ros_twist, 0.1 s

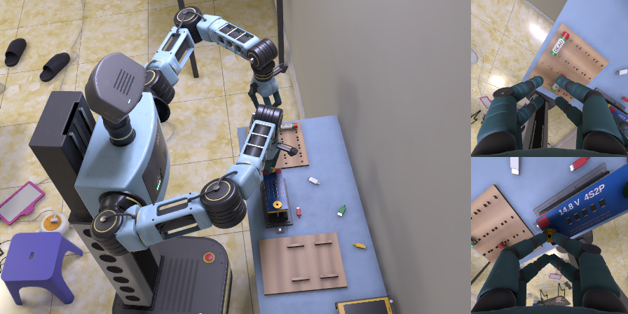R 401 124 109, -7 2 -100, -33 -94 0, 6, tips 18 -11 131, 19 12 131, -19 5 129, -19 -6 129. L 385 324 151, 0 -1 -100, 70 -71 1, 17, tips 19 17 131, 19 -17 131, -19 -17 130, -19 17 131. Base. Camera 531 -814 1411, -14 59 -80, 99 11 -9

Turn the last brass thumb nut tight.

right_twist: {linear: {x: 0.029, y: 0.019, z: 0.000}, angular: {x: 0.04, y: -0.01, z: -2.17}}
right_gripper: {position: 0.000}
right_thumb: {thumb_x: 0.000, thumb_y: 0.000, thumb_z: 0.000}
right_index: {index_x: 0.000, index_y: 0.000, index_z: 0.000}
right_middle: {middle_x: 0.000, middle_y: 0.000, middle_z: 0.000}
right_ring: {ring_x: 0.000, ring_y: 0.000, ring_z: 0.000}
left_twist: {linear: {x: 0.000, y: 0.000, z: 0.000}, angular: {x: 0.00, y: 0.00, z: 0.00}}
left_gripper: {position: 0.017}
left_thumb: {thumb_x: 0.000, thumb_y: 0.000, thumb_z: 0.000}
left_index: {index_x: 0.000, index_y: 0.000, index_z: 0.000}
left_middle: {middle_x: 0.000, middle_y: 0.000, middle_z: 0.000}
left_ring: {ring_x: 0.000, ring_y: 0.000, ring_z: 0.000}
cmd_vel: {linear: {x: 0.000, y: 0.000}, angular: {z: 0.00}}
